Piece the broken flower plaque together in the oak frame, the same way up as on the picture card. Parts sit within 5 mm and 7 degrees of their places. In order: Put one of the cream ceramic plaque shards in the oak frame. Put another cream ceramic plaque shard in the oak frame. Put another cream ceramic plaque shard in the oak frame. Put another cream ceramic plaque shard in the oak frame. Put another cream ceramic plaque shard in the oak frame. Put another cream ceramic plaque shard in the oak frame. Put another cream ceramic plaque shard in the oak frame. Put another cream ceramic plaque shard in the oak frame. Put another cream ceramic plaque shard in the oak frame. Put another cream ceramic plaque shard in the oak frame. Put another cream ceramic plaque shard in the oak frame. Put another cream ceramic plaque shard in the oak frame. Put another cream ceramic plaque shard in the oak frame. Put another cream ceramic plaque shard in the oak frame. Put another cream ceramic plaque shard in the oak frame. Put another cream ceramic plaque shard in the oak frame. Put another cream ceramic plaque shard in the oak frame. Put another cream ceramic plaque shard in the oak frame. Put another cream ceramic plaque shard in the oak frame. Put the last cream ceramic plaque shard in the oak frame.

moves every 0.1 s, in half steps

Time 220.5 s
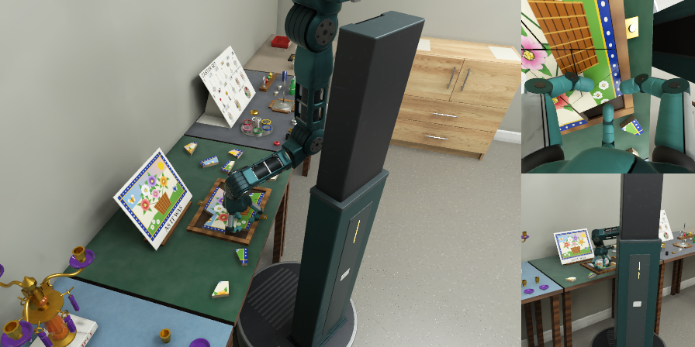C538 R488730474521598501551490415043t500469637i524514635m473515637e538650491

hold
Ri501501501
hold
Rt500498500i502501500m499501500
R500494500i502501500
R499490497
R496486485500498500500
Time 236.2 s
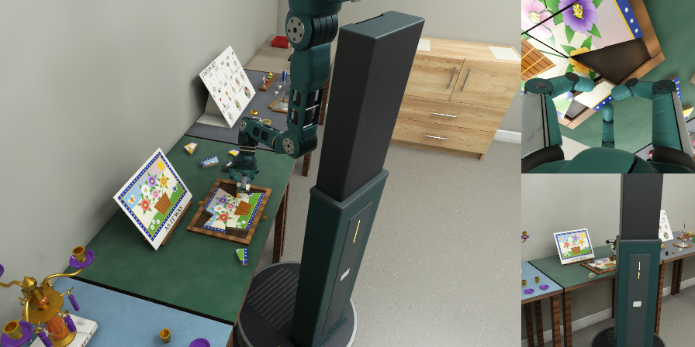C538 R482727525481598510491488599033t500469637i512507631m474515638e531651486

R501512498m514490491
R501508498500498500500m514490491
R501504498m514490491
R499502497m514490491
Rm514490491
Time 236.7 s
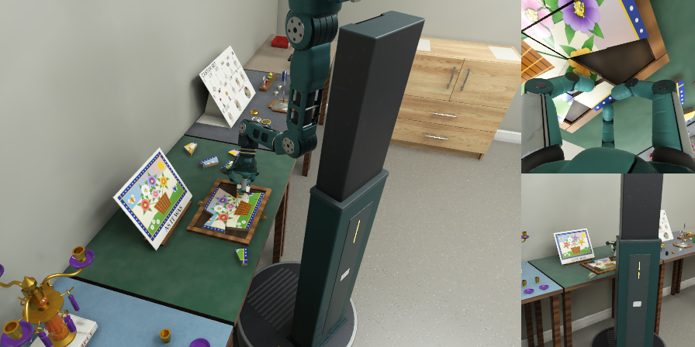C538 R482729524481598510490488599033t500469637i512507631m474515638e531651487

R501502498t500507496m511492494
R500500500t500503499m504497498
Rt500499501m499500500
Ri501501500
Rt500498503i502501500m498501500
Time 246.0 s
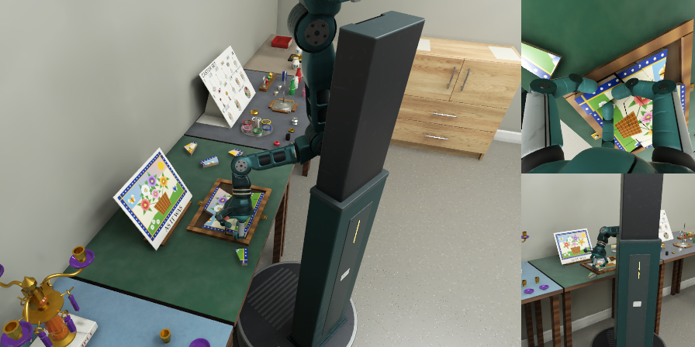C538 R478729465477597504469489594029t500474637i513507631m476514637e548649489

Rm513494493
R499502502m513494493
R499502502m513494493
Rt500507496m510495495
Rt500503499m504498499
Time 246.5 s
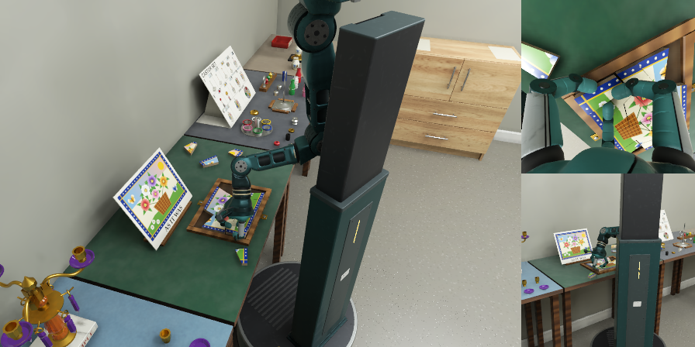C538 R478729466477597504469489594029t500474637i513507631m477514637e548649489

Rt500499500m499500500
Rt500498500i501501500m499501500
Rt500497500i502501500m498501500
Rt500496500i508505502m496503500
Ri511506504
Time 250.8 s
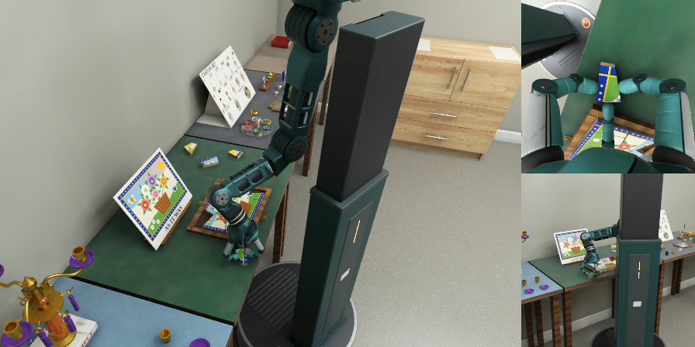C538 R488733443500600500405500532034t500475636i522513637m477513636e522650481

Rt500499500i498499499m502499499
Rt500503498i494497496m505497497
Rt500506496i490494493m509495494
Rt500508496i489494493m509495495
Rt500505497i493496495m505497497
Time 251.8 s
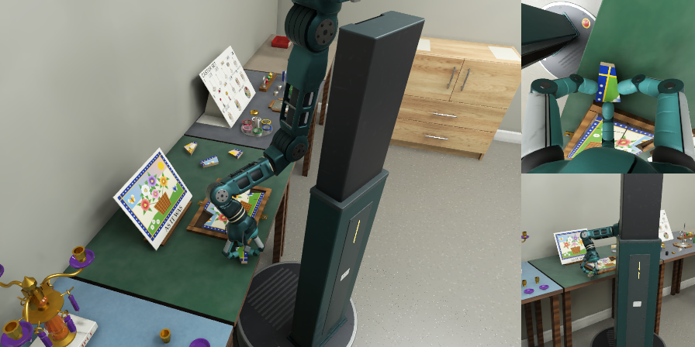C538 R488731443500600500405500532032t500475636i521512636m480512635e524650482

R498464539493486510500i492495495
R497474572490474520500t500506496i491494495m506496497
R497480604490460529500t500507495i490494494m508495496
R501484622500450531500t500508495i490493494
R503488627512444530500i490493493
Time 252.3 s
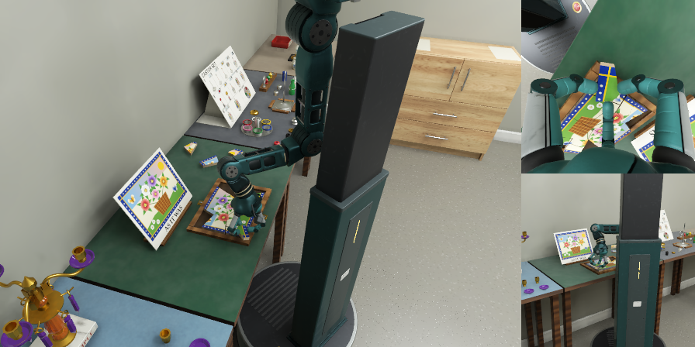C538 R486722463483598490402484506032t500475636i521512636m480512636e540650490

R508494632526440520500i490493493m508495495
R511500633536436509500
R514506628535436493500
R517512621529438479500
R521514614520442474500i490493493m508495495
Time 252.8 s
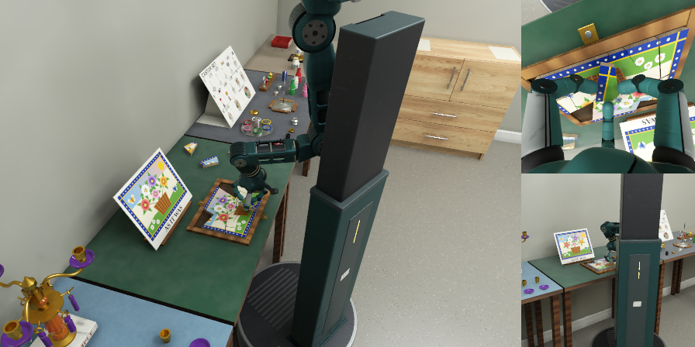C538 R490723495483598501414485451032t500475636i521512636m480512636e549649487

R526514609513446475500i490493493m508495495
R527514601504452479500i490493493m508495495
R527512590502458483500i490493493m508495495
R521510564499470488500i490493493m508495495
R513506540499482493500i490492493m508494495
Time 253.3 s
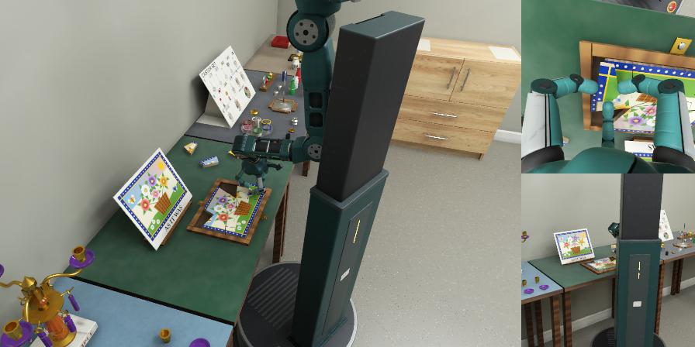C538 R497726518499600500438499421032t500475636i521512636m480512636e545649481

R504504520i490492493m508494495
R501502507503496499500t500507496i492493495m506495497
Rt500505497i494494496m504496498
Ri494494496m504496498
Ri494494496m504496497
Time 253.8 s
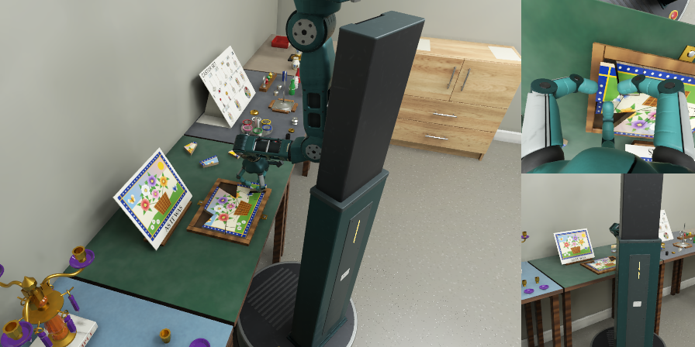C538 R497726521500600500442500419032t500475636i521512636m480512636e545649480

R500504500499502502500i494494496m504496497
R500508500498502504500i494494496m504496497
R500512500i494494496m504496497
R501514498i494494496m504496497
R496512498i494494496m504496497
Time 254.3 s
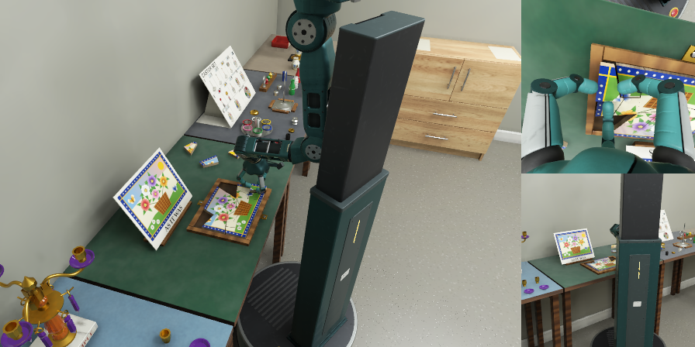C538 R497729520499600500441499419032t500475636i521512636m480512636e544649480

R495508497t500506496i494494496m504496497
R495506497i494494496m504496497
R497506496i494494496m504496497
Ri494494496m504496497
R500502500t500504497i496495497m503497498
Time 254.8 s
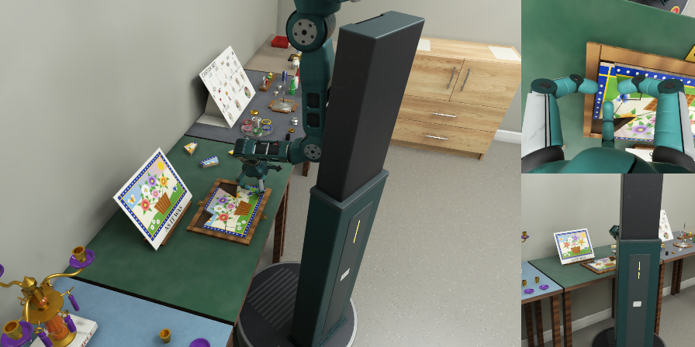C538 R497730520499600500441499419032t500475636i521512636m480512636e544650481

Rt500501499i498498499m501499499
Rt500499500i501500500m499500500
Ri501501500m499501500
Rt500498500i502501500m498501500
Ri502501500m497501500
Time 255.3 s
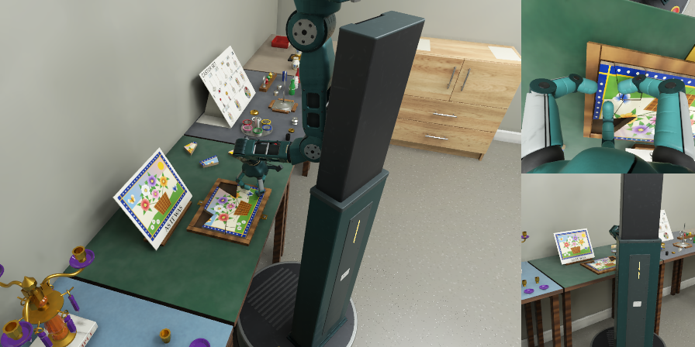C538 R497730520499600500441499419034t500474636i521512636m479512636e544650481

Ri502501500
hold
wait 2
R500494500t500495501i505503500m495503501
R499488502t500498501i502501500m498501501
R491480509500496500500t500496501i504502501m496503501
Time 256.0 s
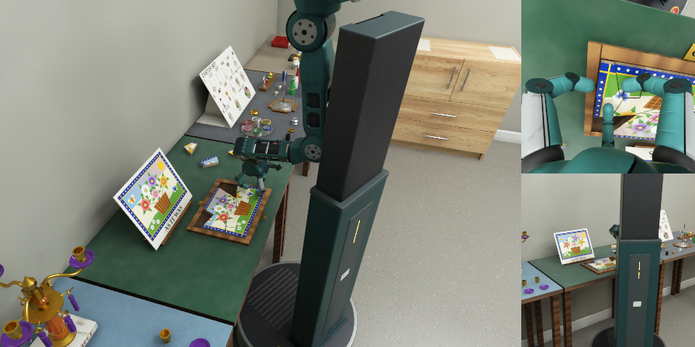C538 R496729520499600500441499419043t500470637i526515636m474515637e544650481

R478472520500492500500
R456458543500482500500
R437446562500474500500t500499500
R426438575500470500500
R423438578501468498500
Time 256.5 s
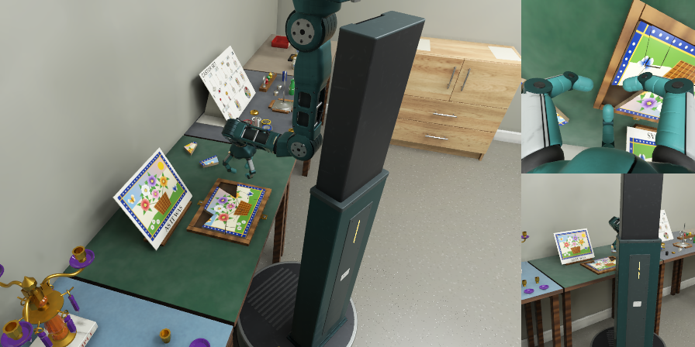C538 R483716534499600499458499409048t500468637i528516637m472516637e535651484

R422438579501468498500
R422440579500468500500
R421440581500468500500
R419440580502466501500
R419442580502466501500
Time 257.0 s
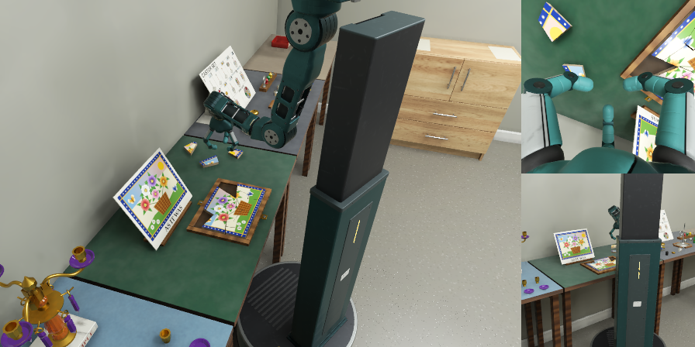C538 R463701554500600499486499401048t500468637i528516637m472516637e516649497

R419442580502466501500
R418444582500466500500
R418444582500466500500
R418446582502466501500
R418448582502466501500
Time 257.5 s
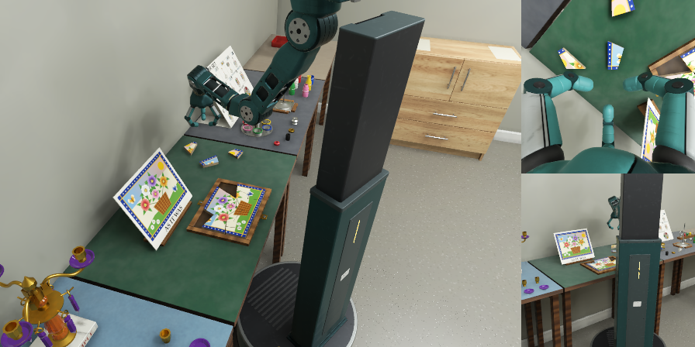C538 R442687575500600499516499401048t500468637i528516637m472516637e497638515

R418450582502466501500
R418450582502466501500
R426458575501470503500
R437466562501476503500
R460478540502484501500
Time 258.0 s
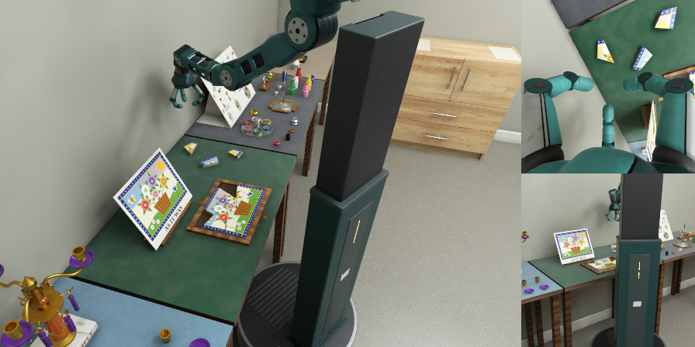C538 R423676594500600500541499409048t500468637i528516637m472516637e480617532

R478488522502490501500
R491498509
hold
R500500500
hold
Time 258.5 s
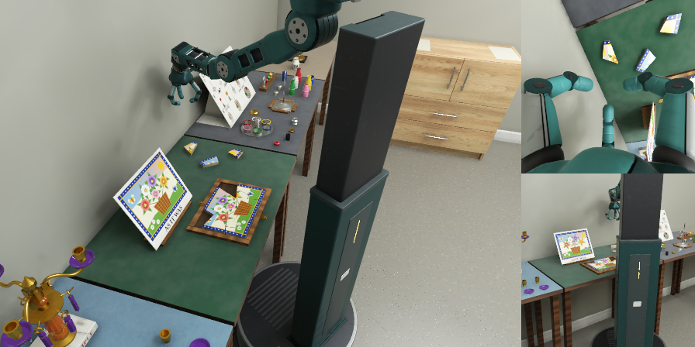C538 R421675596500600500544500410048t500468637i528516637m472516637e477611535

hold
R501506498
R501516498e500516500
R500528500e500530500
R500538500e500542500
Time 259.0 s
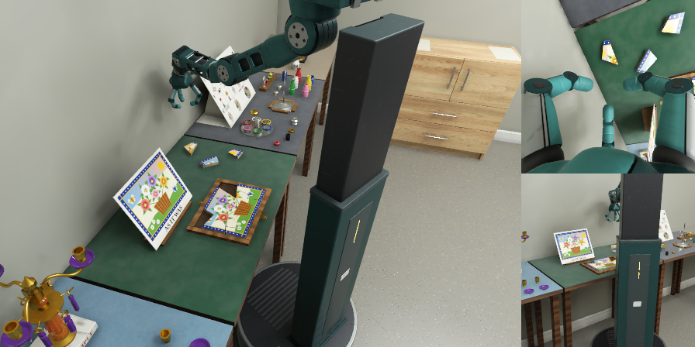C538 R422680595500600500543500410048t500468637i528516637m472516637e478614535

R499544502e499542502
R500554500e499540502
R500550500e499540502
R500544500e499540502
R500538500e500542500
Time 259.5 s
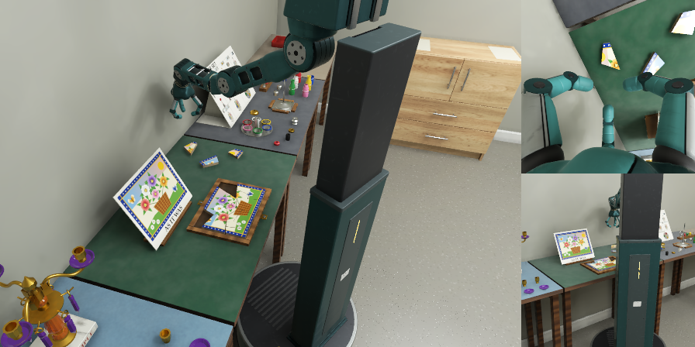C538 R421692596500600500543500410048t500468637i528516637m472516637e477625535

R500540500e500542500
R500544500e500542500
R500544500e500542500
R500540500e500542500
R500538500e500542500
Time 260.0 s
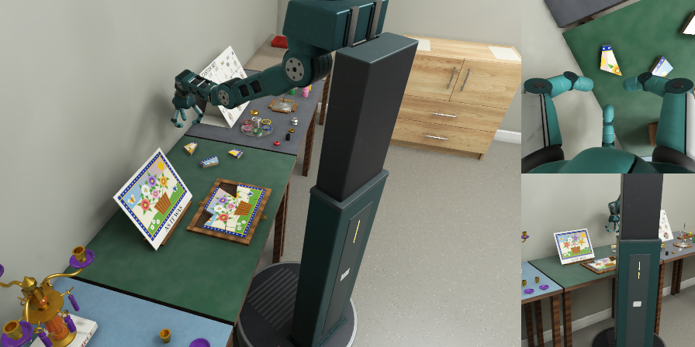C538 R421702596500600500543500410048t500468637i528516637m472516637e477635535

R500540500e500542500
R500544500e500542500
R500542500e500542500
R500542500e500542500
R500540500e500542500
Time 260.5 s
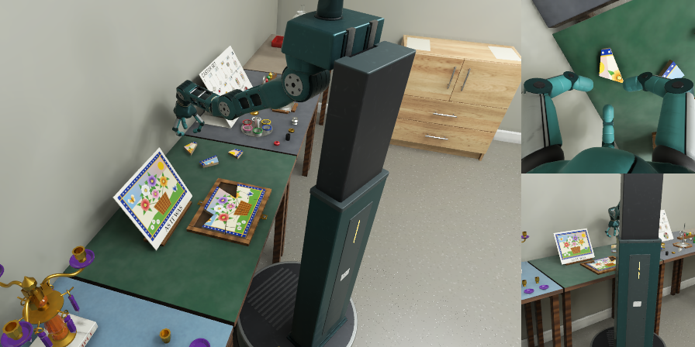C538 R421712596500600500543500410048t500468637i528516637m472516637e477646535

R500540500e500542500
R500540500e500542500
R500542500e500542500
R500542500e500542500
R500540500e500544500
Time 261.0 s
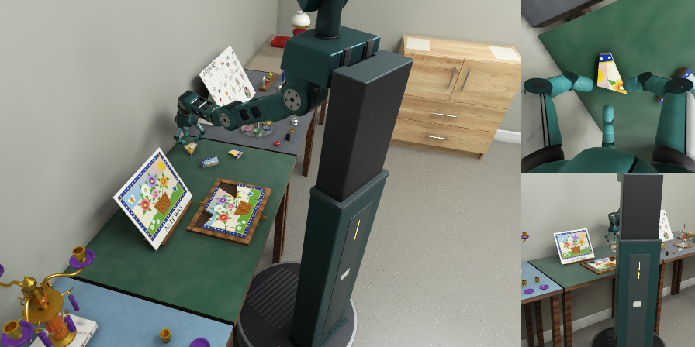C538 R421724596500600500543500410048t500468637i528516637m472516637e477657535

R500532500e503546499
R500522500e503538499
R500510500e500520500
hold
hold
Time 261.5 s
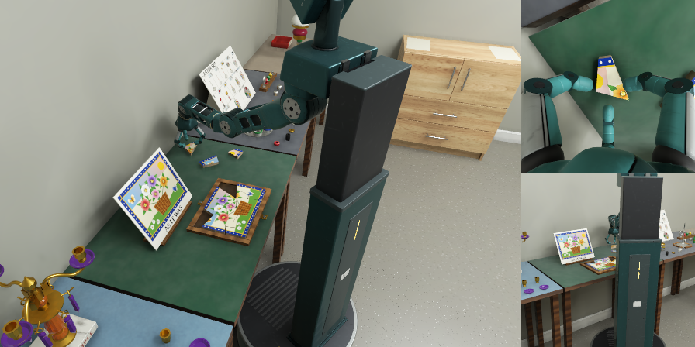C538 R421728596500600500543500410048t500468637i528516637m472516637e478664535

hold
hold
R500512500
R503522499
R503524499
R500520500
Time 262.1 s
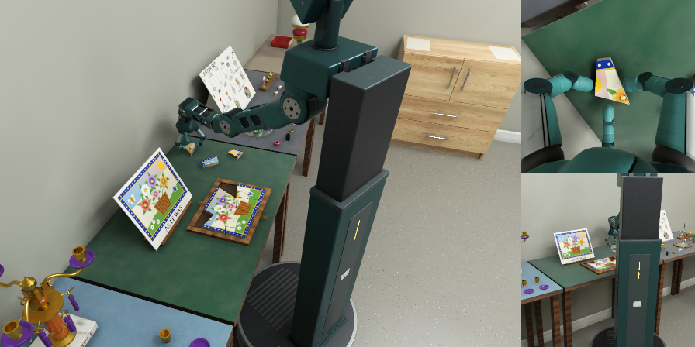C538 R422731595500600500543500410048t500468637i528516637m472516637e478664535

R499514502
R500510500
hold
hold
Rt500502499i498499499m502499499
Rt500505499i497498499m504498499
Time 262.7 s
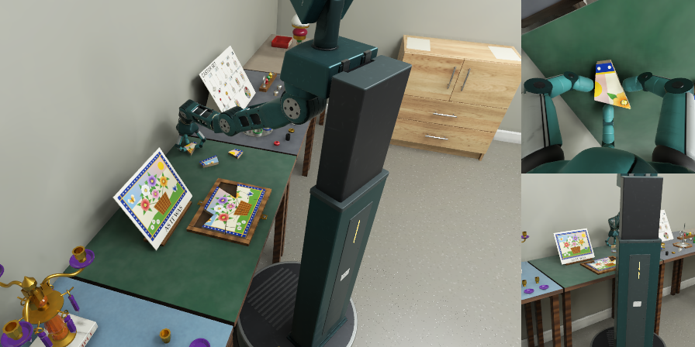C538 R422733596500600500543500410047t500468637i528516637m472516637e477663536

Rt500504500
Ri497498500m504498500
Rt500502499i498499499m502499499
Rt500505498i494497497m505497497
Rt500508496i490494494m509495494
Rt500509496m510494494
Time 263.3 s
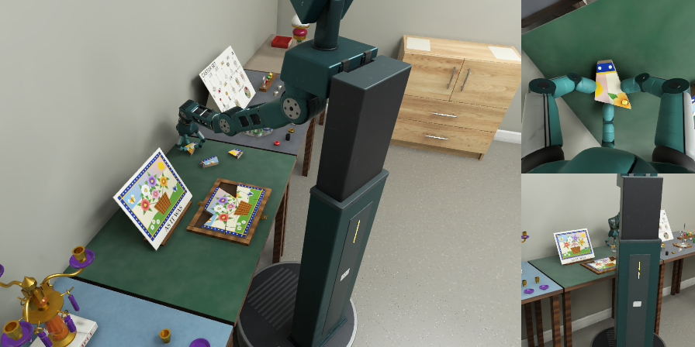C538 R422733596500600500543500410040t500472636i525514636m476514636e477663536

Ri489494494
Rm511494494
hold
hold
R500480500
R501462498
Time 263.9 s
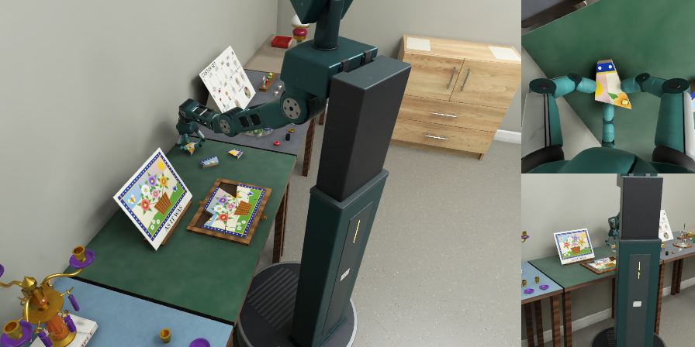C538 R422731596500600500543500410039t500472637i525514636m476514636e477663536

R504456493499498502500
R512466481
R528478458498496499500
R544484435
R560490412500494500500
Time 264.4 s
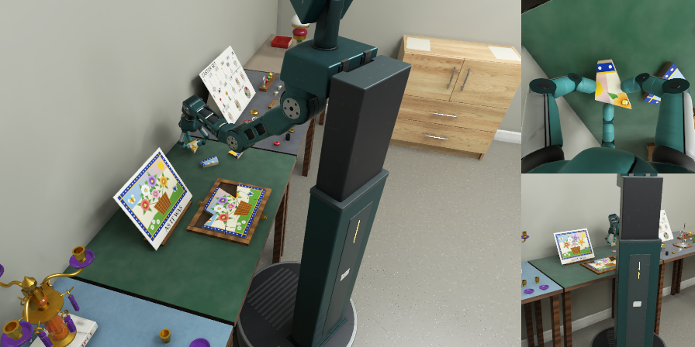C538 R428724586500600500546500411039t500472637i525514636m476514636e484676529

R568490400500492500500
R575492392498492499500
R575494392499492497500
R575498392499492497500
R573502391498492499500
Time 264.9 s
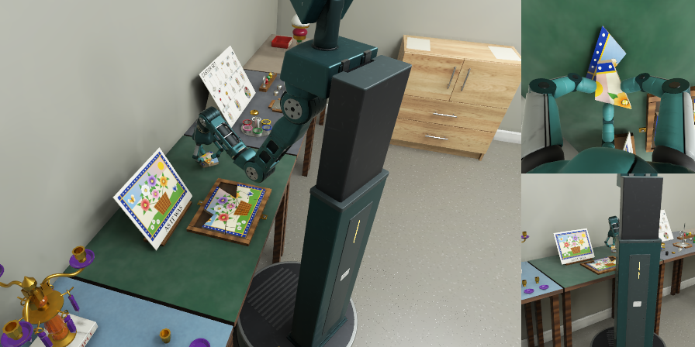C538 R447722558500600501552501415039t500472637i525514636m476514636e501695510

R572504393498494499500
R572506393498494499500
R572508393498494499500
R572510393498492499500
R567512404499492497500
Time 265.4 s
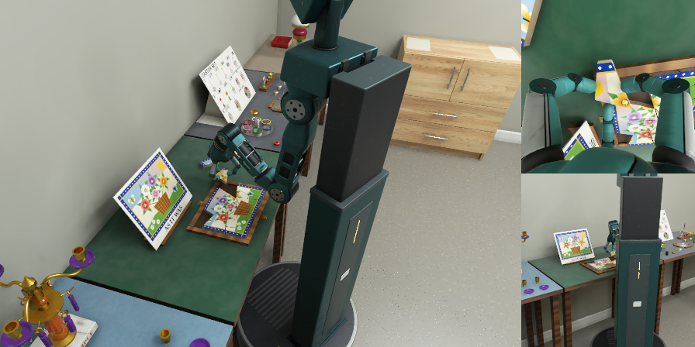C538 R465724531499600500557501418039t500472637i525514636m476514636e522703492

R558514417499494497500
R540512442
R523510463498498499500
R511506483
R503502495
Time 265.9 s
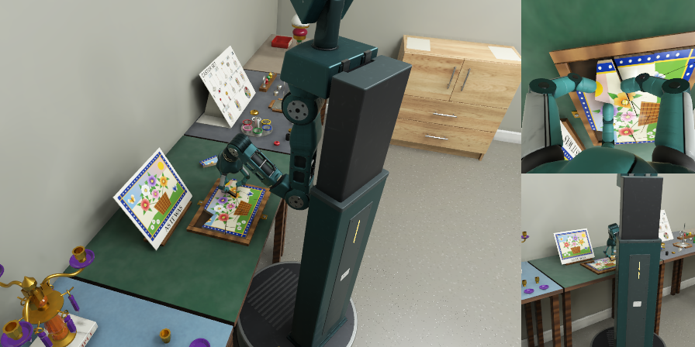C538 R473727520500600500559500419039t500472637i525514636m476514636e536703484

hold
Rt500509495i488494494m511495495
hold
R500504500
R500508500502500501500
